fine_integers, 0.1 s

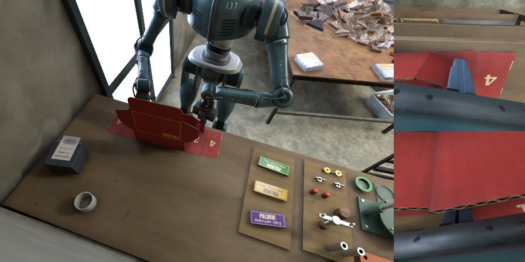R 469 -208 18, 48 7 -88, -13 99 0, 2. L 353 74 40, 12 0 -99, 15 99 2, 0. Base. Camera 951 214 878, -54 -15 -83, -36 93 6
46941,-20831,1823,-1758,26348,503,228,35344,7372,3959,2234,30158,123,0,0,0,0

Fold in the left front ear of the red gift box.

46956,-20781,655,-1738,26532,573,0,38553,5419,3864,2275,30687,105,15,-9,-5,-4
